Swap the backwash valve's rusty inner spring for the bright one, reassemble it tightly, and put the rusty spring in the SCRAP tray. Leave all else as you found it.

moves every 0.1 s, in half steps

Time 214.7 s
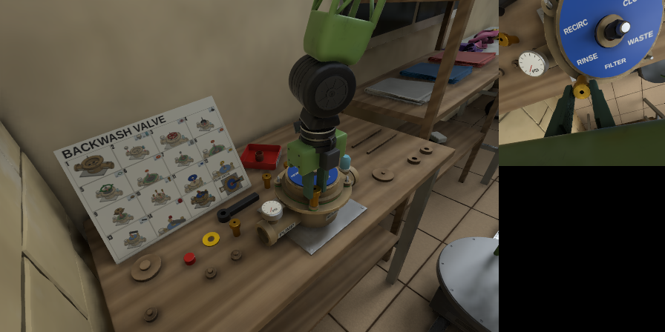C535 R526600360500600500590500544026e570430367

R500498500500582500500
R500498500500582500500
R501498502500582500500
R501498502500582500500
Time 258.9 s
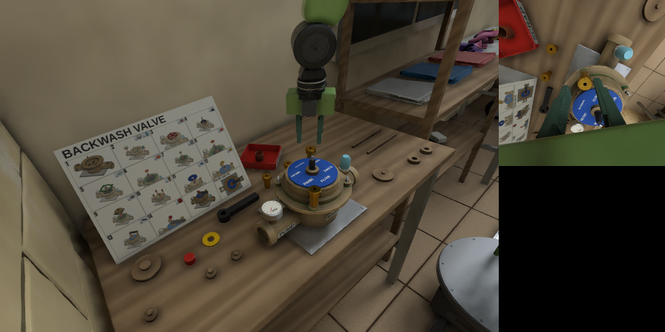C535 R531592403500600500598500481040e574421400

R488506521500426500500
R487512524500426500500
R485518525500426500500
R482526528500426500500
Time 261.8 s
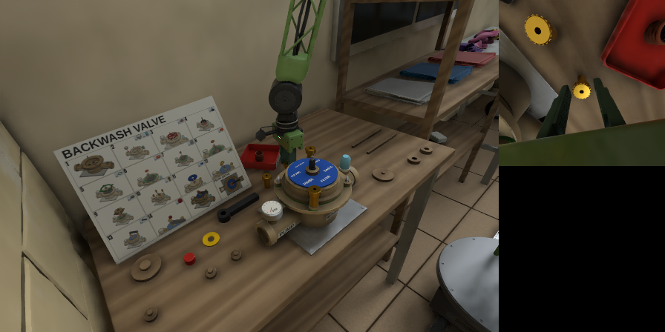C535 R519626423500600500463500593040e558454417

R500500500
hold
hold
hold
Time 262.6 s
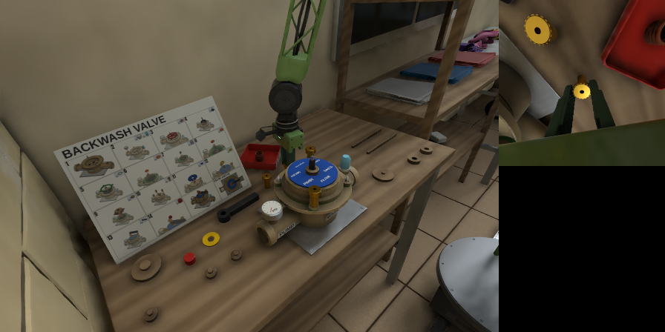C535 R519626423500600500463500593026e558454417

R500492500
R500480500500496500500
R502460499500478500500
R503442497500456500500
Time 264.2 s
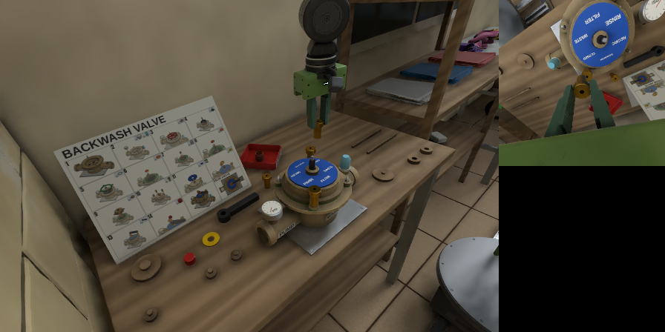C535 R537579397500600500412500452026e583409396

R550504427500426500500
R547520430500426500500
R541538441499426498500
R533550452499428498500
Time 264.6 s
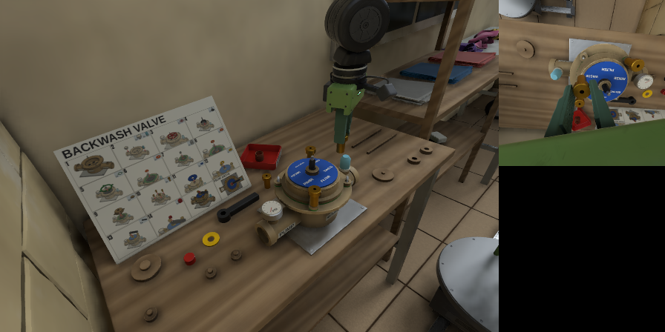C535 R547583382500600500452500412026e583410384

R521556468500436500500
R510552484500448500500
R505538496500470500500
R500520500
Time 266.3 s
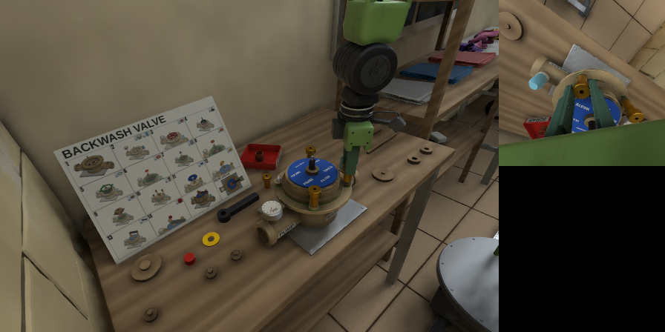C535 R550599378500600500488500401026e573422380

hold
R500502500500534500500
R500502500500568500500
R500502500500582500500
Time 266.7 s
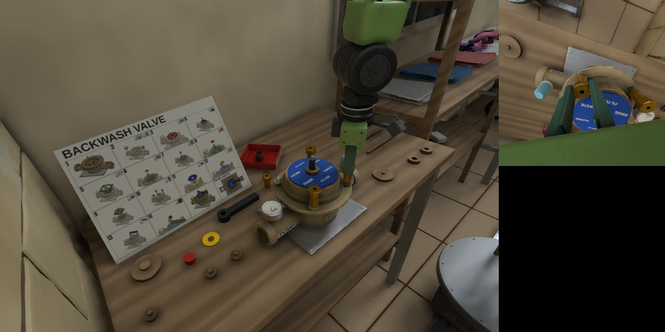C535 R550599378500600500457500410026e573422380

R500502500500582500500
R500502500500582500500
R500502500500584500500
R500502500500584500500
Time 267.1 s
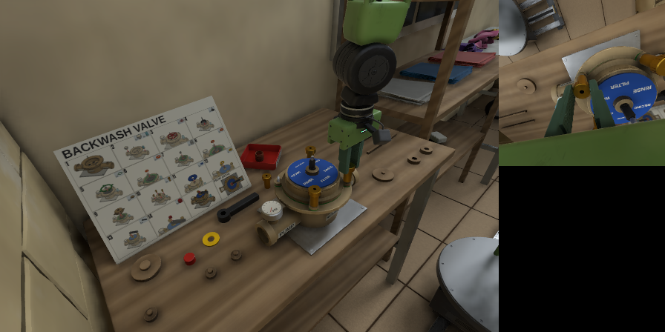C535 R550599378500600500412500452026e573423380

R500502500500582500500
R500502500500582500500
R500502500500584500500
R500502500500584500500
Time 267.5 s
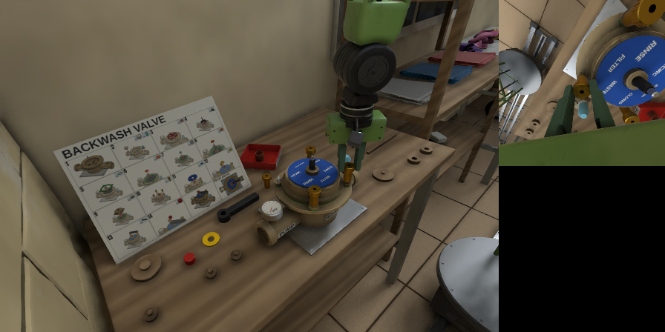C535 R550599378500600500401500512026e573423380

R500502500500582500500
R500502500500582500500
R501502502500582500500
R501502502500582500500
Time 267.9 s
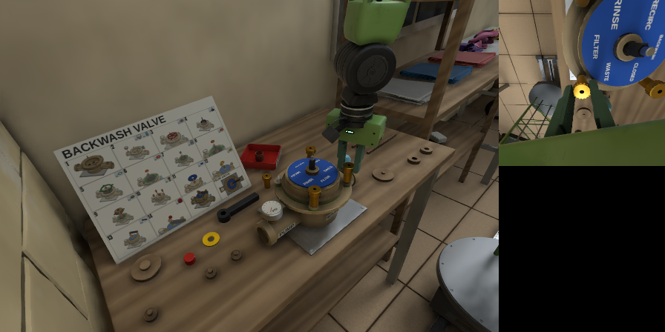C535 R550599378500600499426500567026e573422380

R500502500500580500500
R500502500500580500500
R500502500500580500500
R501502502500580500500
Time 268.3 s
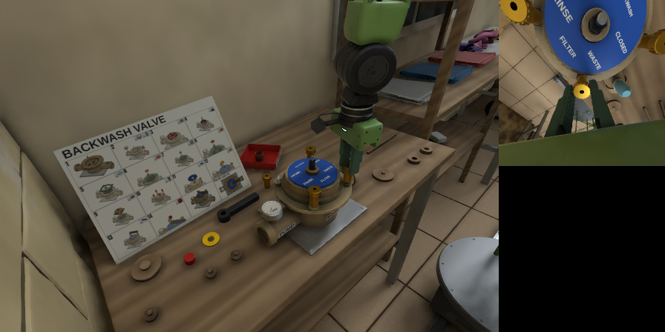C535 R550599378500600499476500597026e573423380

R501502502500580500500
R500502500502580499500
R500502500502580499500
R500502500500582500500
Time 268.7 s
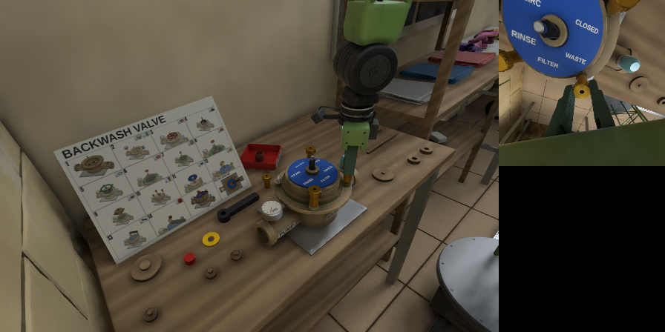C535 R550599378500600500535500594026e573423380

R501502502500580500500
R501502502500580500500
R500502500500580500500
R500502500500580500500
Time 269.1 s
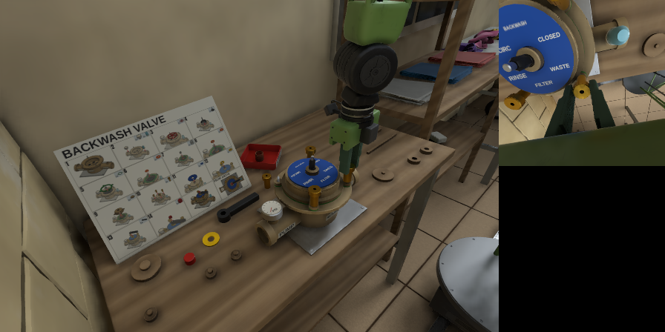C535 R550599378500600500582500557026e573423380

R500502500500580500500
R501502502500580500500
R500502500500578500500
R500502500500578500500
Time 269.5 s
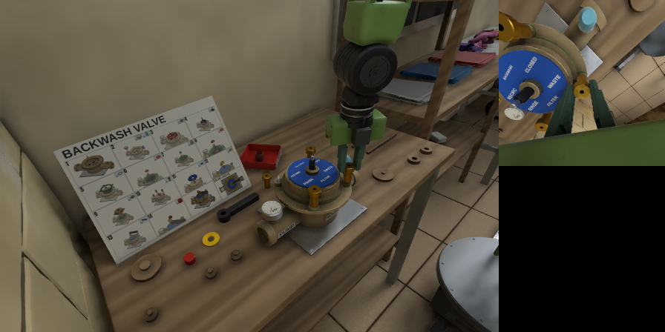C535 R550599378500600500600500501026e573423380

R500502500500580500500
R501502502500580500500
R501502502500580500500
R500502500500582500500
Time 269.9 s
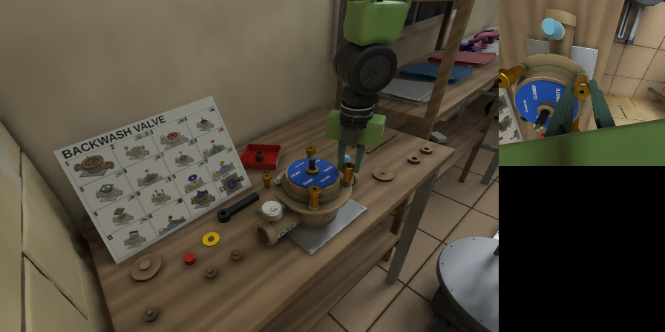C535 R550599378500600500583500444026e573423380

R500502500500582500500
R500502500500582500500
R501502502500582500500
R501502502500564500500
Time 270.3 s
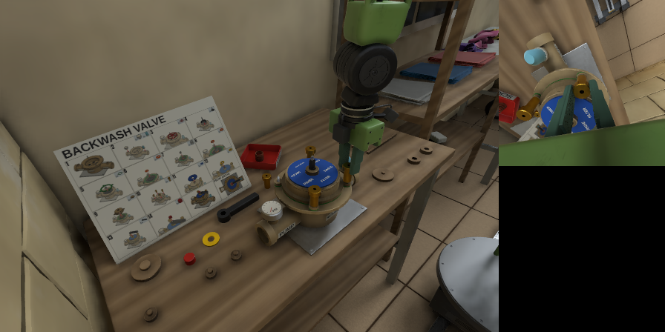C535 R550599378500600500537500407026e573423380

R500502500500532500500
hold
hold
R500500500
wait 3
R500500500500464500510
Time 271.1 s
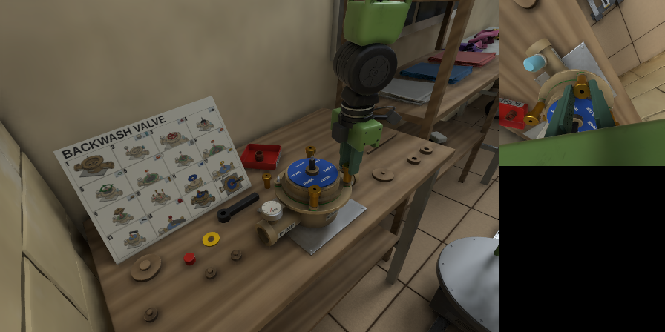C535 R550599378500600500529500404026e573423380

R500502500500430500508
R500502500500420500500
R500500500500418500500
R500500500500418500500
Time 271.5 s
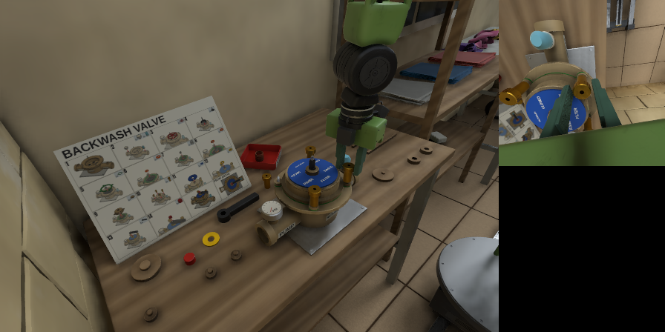C535 R550599378500600500576500435034e573423380

R500500500500418500500
R500500500500418500500
R500500500500418500500
R500500500500420500500
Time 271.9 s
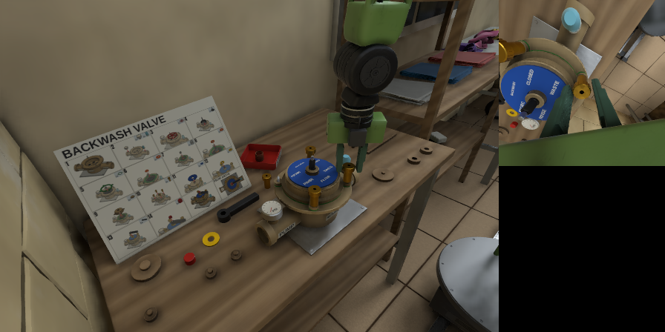C535 R550599378500600500600500492034e573423380

R500500500500422500500
R500500500500422500500
R500500500500420500500
R500500500500420500500
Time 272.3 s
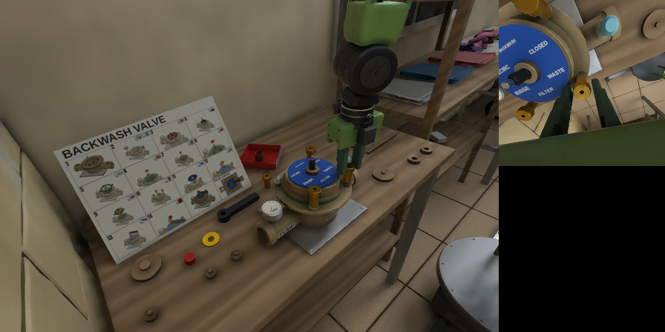C535 R550599378500600500587500549034e573423380

R500500500500422500500
R500500500500422500500
R500500500500422500500
R500500500500422500500
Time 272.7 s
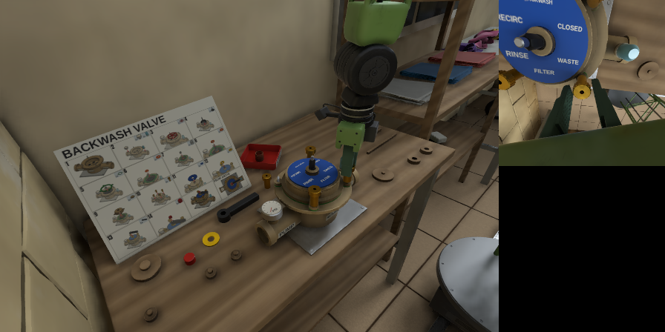C535 R550599378499600500544500590034e573423380

R500500500500422500500
R500500500500420500500
R500500500500420500500
R500500500500422500500
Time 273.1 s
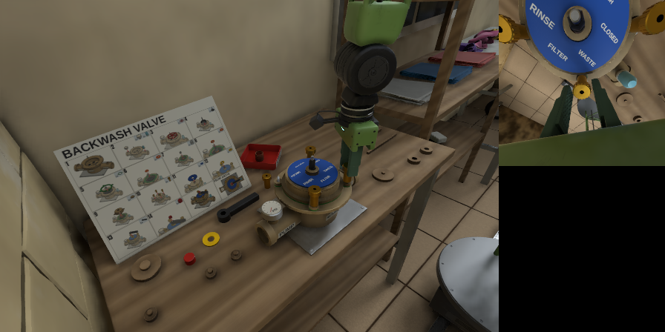C535 R550599378500600500486500599034e573423380

R500500500500422500500
R500500500500422500500
R500500500500422500500
R500500500500420500500
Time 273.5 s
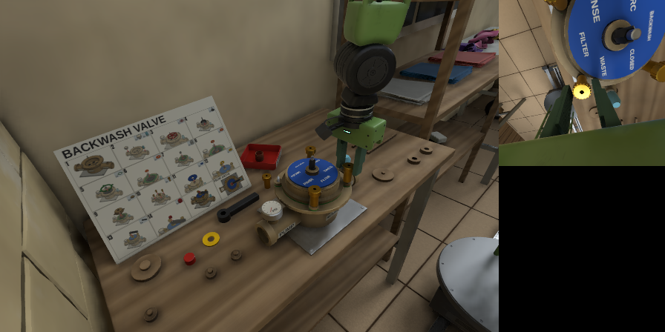C535 R550599378500600499433500574034e573423380

R500500500500420500500
R500500500500418500500
R500500500500418500500
R500500500500418500500
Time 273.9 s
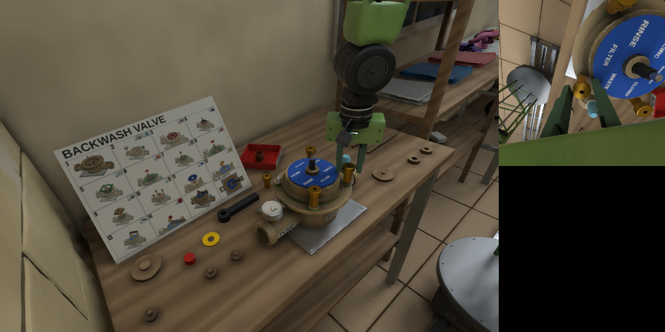C535 R550599378500600500402500522034e573423380

R500500500500418500500
R500500500500418500500
R500500500500420500500
R500500500500430500487
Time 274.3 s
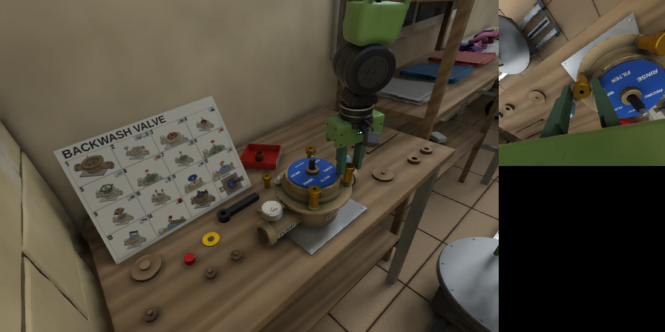C535 R550599378500600500408500461034e573423380

R500500500500488500500
R500500500500550500500
R500500500500576500500
R500500500500582500500
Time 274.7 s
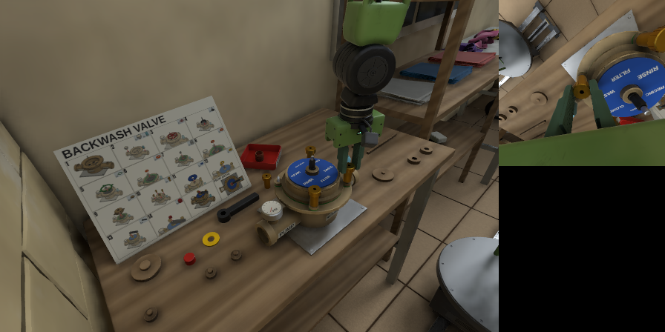C535 R550599378500600500402500479026e573423380

R500500500500582500492
R500500500500582500500
R500500500500582500500
R500500500500582500504
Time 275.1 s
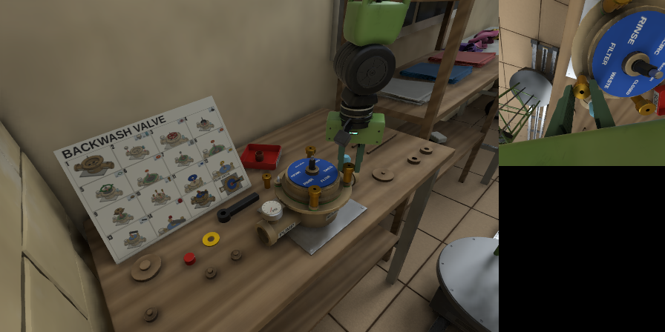C535 R550599378500600499409500540026e573423380

R500500500500580500500
R500500500500580500500
R500500500500580500500
R500500500502578499500
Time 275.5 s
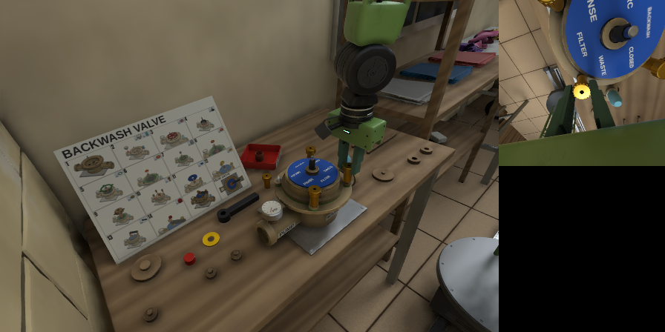C535 R550599378500600499448500586026e573423380

R500500500500578500500
R500500500500582500500
R500500500500580500500
R500500500500578500500
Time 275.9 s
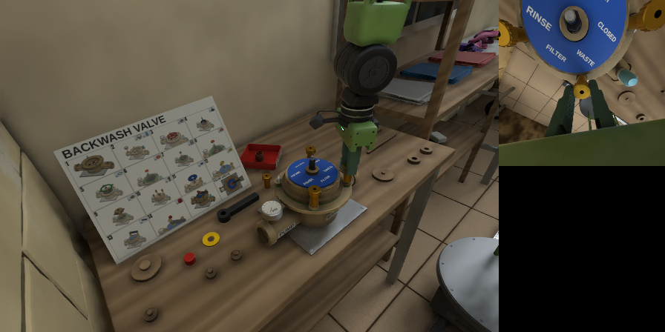C535 R550599378500600500505500600026e573423380

R500500500500578500500
R500500500500580500500
R500500500500580500500
R500500500500578500500
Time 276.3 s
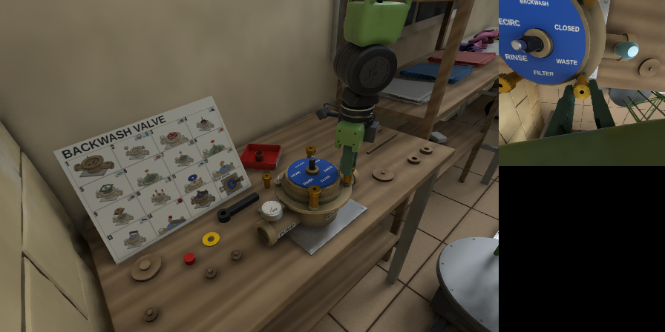C535 R550600378500600500560500580026e573423380

R500500500500578500500
R500500500500580500500
R500500500500580500500
R500500500500578500500
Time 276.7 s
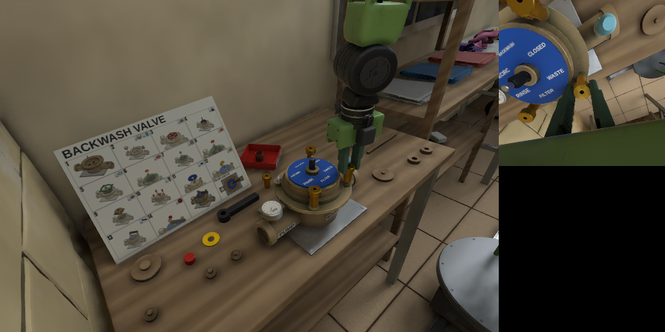C535 R550600378500600500595500532026e573423380

R500500500500578500500
R500500500500578500500
R500500500500580500500
R500500500500580500500
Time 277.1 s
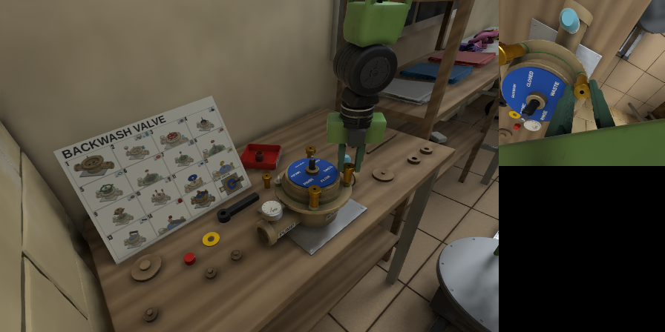C535 R550600378500600500596500473026e573423380

R500500500500580500500
R500500500500582500500
R500500500500582500500
R500500500500582500500
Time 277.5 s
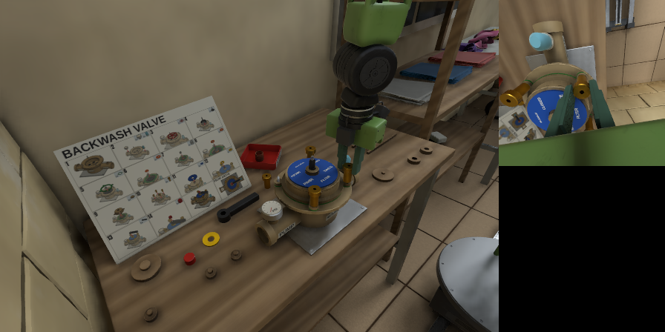C535 R550600378500600500563500422026e573423380

R500500500500578500500
R500500500500550500500
R500498500500518500500
hold
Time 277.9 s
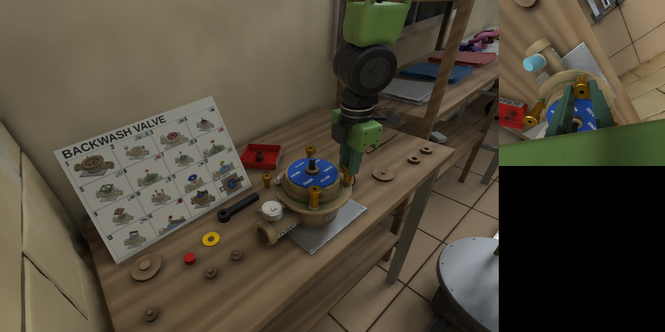C535 R550600378500600500530500404026e573423380

hold
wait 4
R501498502500466500510
R501498502500432500508
R500498500500418500500
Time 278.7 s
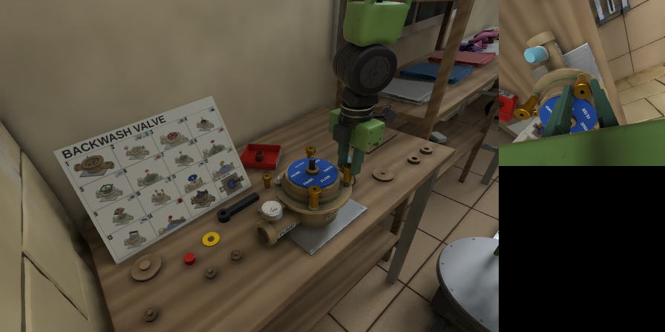C535 R550599378500600500552500415034e573423380

R500500500500418500500
R500500500500418500500
R500500500500418500500
R500500500500418500500
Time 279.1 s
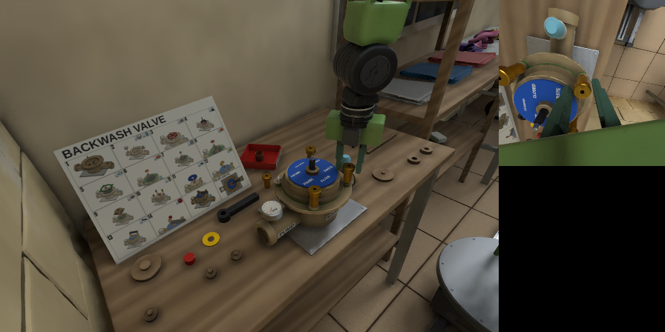C535 R550599378500600500592500462034e573423380

R500500500500420500500
R500500500500420500500
R500500500500420500500
R500500500500422500500
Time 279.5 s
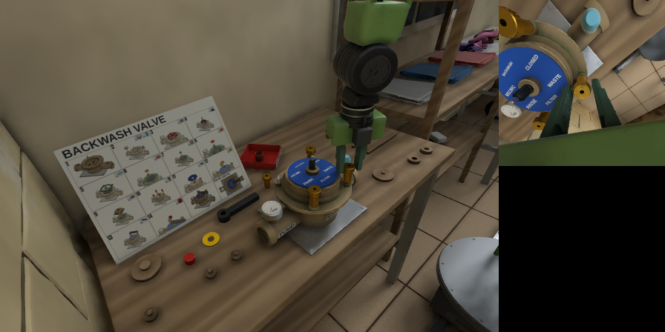C535 R550599378499600500598500522034e573423380

R500500500500422500500
R500500500500420500500
R500500500500420500500
R500500500500422500500
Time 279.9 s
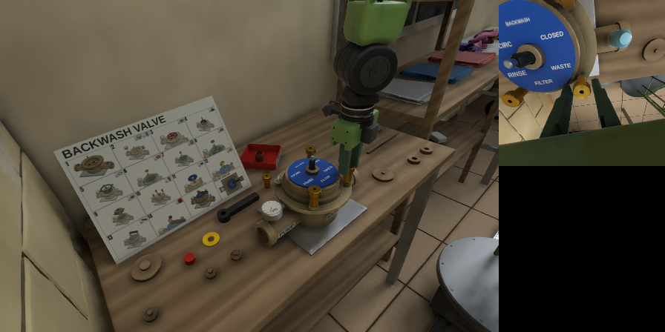C535 R550599378499600500568500573034e573423380

R500500500500422500500
R500500500500422500500
R500500500500422500500
R500500500500420500500
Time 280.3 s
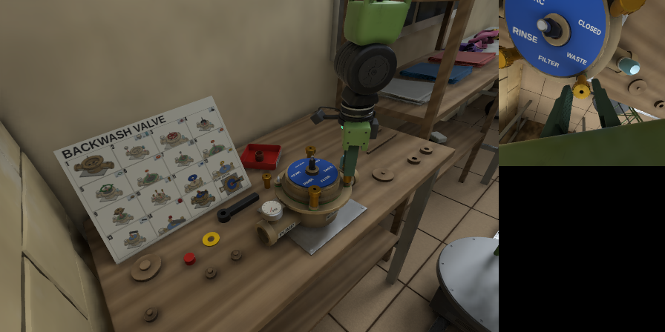C535 R550599378499600500516500599034e573423380

R500500500502420499500
R500500500502422499500
R500500500500422500500
R500500500500422500500
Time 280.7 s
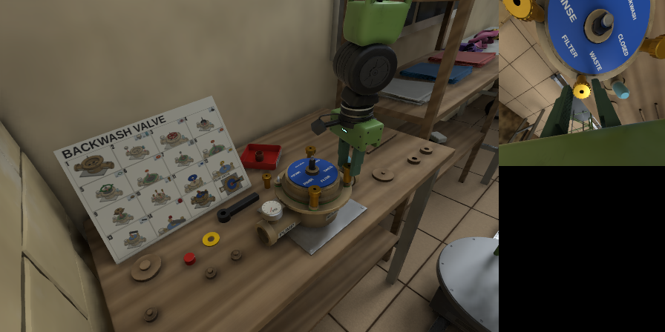C535 R550599378500600500457500590034e573423380

R500500500500422500500
R499500498500420500500
R500500500500420500500
R500500500500420500500
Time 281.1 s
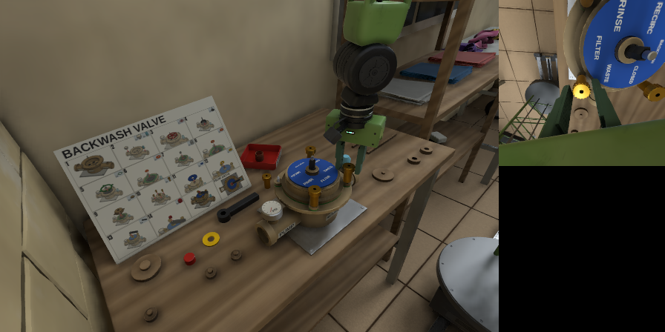C535 R550599378500600500414500550034e573423380

R500500500500418500500
R500500500500418500500
R500500500500418500500
R500500500500418500500
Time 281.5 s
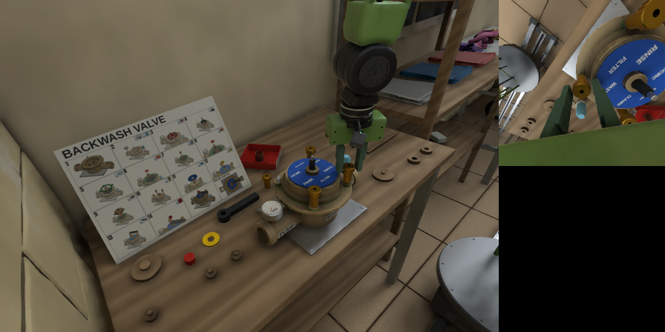C535 R550599378500600500400500491034e573423380

R500500500500418500500
R500500500500430500487
R500500500500488500500
R500500500500550500500
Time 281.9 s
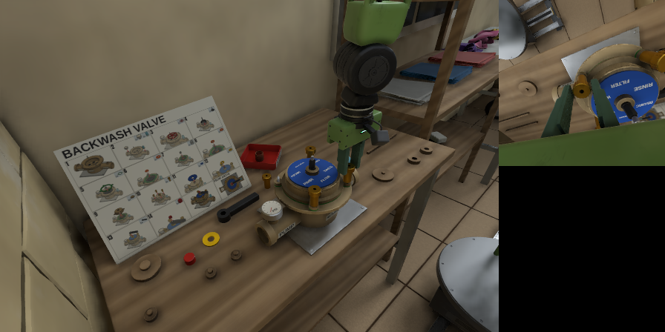C535 R550599378500600500412500453027e573423380

R500500500500578500500
R500500500500582500500
R500500500500582500492
R500500500500582500500
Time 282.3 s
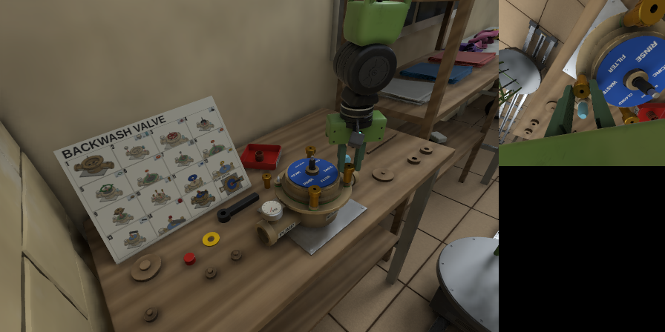C535 R550599378500600500401500511026e573423380

R500500500500582500500
R500500500500582500500
R500500500500580500500
R500500500500578500500
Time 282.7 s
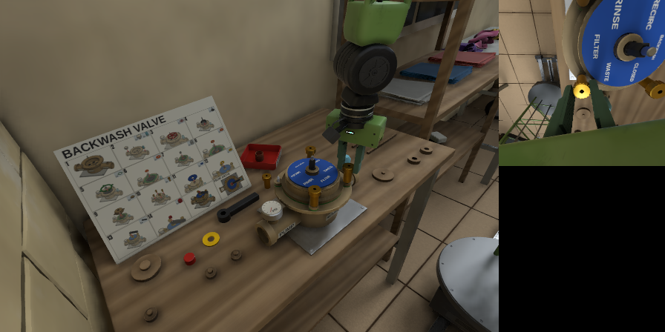C535 R550599378500600500425500566026e573423380

R500500500500578500500
R500498500500580500500
R500498500500580500500
R500498500500578500500
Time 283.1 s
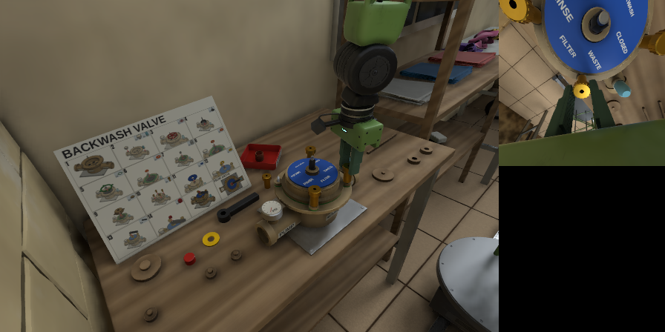C535 R550599378500600500476500597026e573423380

R500498500500578500500
R498498501500580500500
R498498501500580500500
R498498501500578500500
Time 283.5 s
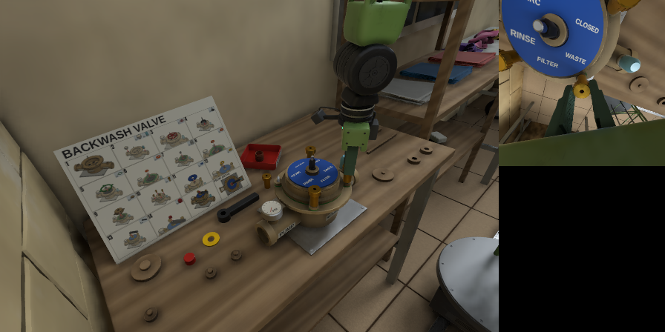C535 R550599378500600500534500594026e573423380

R498498501500578500500
R498498501500578500500
R499498503500578500500
R499498503500580500500
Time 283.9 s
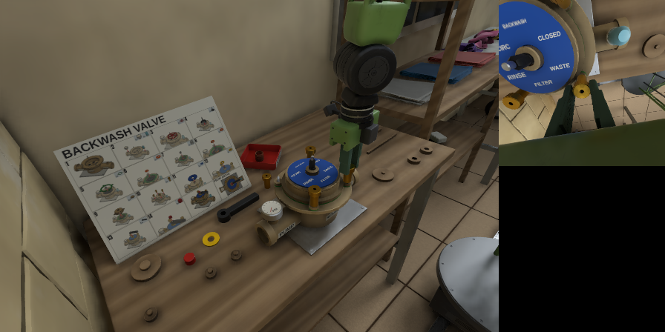C535 R550599378500600500581500559026e573423380

R499498503500580500500
R499498503500578500500
R501498502502578499500
R501498502502580499500
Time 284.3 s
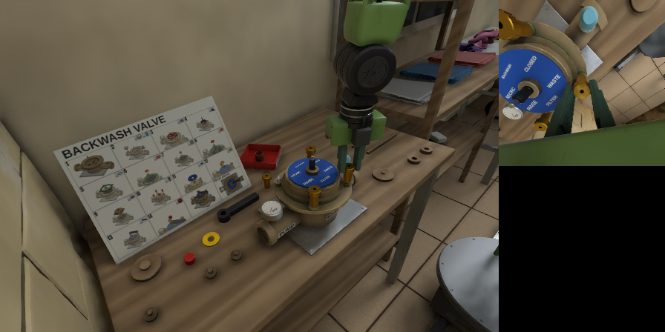C535 R550599378500600500600500504026e573423380

R501498502500582500500
R501498502500580500500
R501498502502580499500
R501498502502582499500
